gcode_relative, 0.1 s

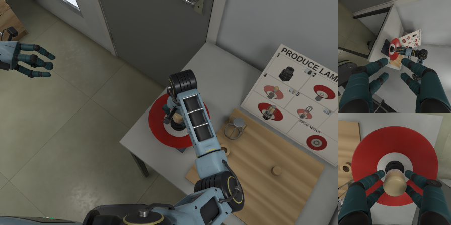R 466 -318 143, -1 1 -100, 56 83 0, 40, tips 19 -28 131, 19 28 131, -19 29 131, -19 -28 131. L 559 80 335, -5 -86 -51, -1 -51 86, 26, tips 18 21 131, 19 -21 131, -19 -21 131, -19 21 131. Base. Camera 113 -276 981, 40 -1 -92, -3 -100 -1

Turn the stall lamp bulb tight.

T1 G91 G1 X0.3 Y0.5 Z0.3 A0.0 B0.0 C8.7 S40.1
T2 G91 G1 X0.0 Y0.0 Z0.0 A0.0 B0.0 C0.0 S25.5
